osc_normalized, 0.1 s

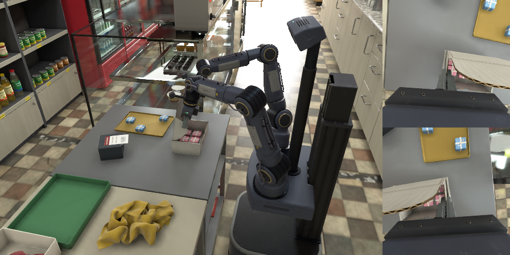R 490 -115 863, 25 0 -97, -3 -100 -1, 1. L 484 73 865, 24 2 -97, 11 -99 1, 1. Base. Camera 89 1261 1661, 25 -80 -54, -96 -27 -3

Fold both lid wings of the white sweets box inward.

[-0.034, -0.001, -0.033, 0.009, -0.102, -0.008, 0.99, -0.033, -0.001, -0.032, 0.000, -0.103, -0.005, 0.99, 0.000, 0.000, 0.000]
